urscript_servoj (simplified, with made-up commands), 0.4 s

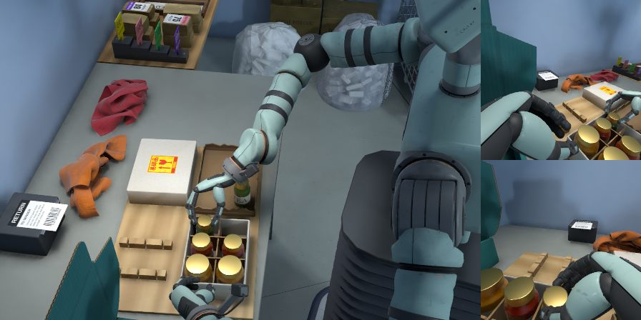R joints 75 22 -85 91 29 -41 134, 462 171 90, -12 70 -70, 98 19 2, 27, tips 13 19 105, 17 58 105, 3 59 105. L joints -9 52 27 112 123 -80 38, 377 372 179, -1 -77 -64, -100 1 1, 14, tips 13 -26 105, 18 -53 105, 4 -53 106. Torso joints 262. Base. Camera 128 831 1037, 25 -65 -72, -94 -35 -1
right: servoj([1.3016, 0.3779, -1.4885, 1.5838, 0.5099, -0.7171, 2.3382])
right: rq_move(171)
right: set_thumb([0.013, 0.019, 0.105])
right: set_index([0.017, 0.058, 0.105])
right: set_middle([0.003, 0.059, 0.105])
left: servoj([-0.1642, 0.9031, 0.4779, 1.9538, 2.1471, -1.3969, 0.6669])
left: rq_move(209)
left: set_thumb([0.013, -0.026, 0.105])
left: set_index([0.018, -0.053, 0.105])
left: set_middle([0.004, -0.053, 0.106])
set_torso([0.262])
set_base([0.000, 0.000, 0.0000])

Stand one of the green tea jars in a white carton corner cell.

right: servoj([1.3000, 0.3775, -1.4875, 1.5833, 0.5112, -0.7181, 2.3359])
right: rq_move(144)
right: set_thumb([0.013, 0.014, 0.105])
right: set_index([0.017, 0.063, 0.105])
right: set_middle([0.003, 0.064, 0.105])
left: servoj([-0.1636, 0.9018, 0.4771, 1.9526, 2.1471, -1.3970, 0.6653])
set_base([0.000, 0.000, -0.0004])
